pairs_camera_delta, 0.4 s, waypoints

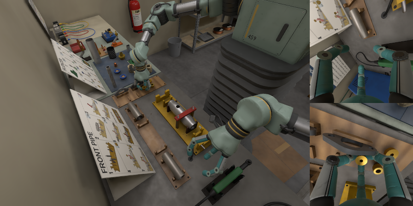R -69 -100 964, 7 64 77, 93 -31 17, 23, tips 0 -20 146, 17 10 146, -17 9 145. L 158 193 506, -46 73 50, 70 -3 71, 68, tips 0 42 147, 36 -21 147, -36 -21 147. Base. Camera 687, -7 -64 -76

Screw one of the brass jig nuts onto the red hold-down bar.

R: position x=+9 y=-33 z=-76 rotation rx=-0.8 ry=-10.6 rz=-13.0 grip=-15 thumb thumb_x=+0 thumb_y=+15 thumb_z=-7 index index_x=-19 index_y=-12 index_z=-11 middle middle_x=+20 middle_y=-10 middle_z=-11 | L: position x=+0 y=+0 z=+0 grip=+1 thumb thumb_x=+0 thumb_y=+0 thumb_z=+1 index index_x=+0 index_y=+0 index_z=+0 middle middle_x=+0 middle_y=+0 middle_z=+0 | base forward=+0 left=+0 turn_left=+0.0
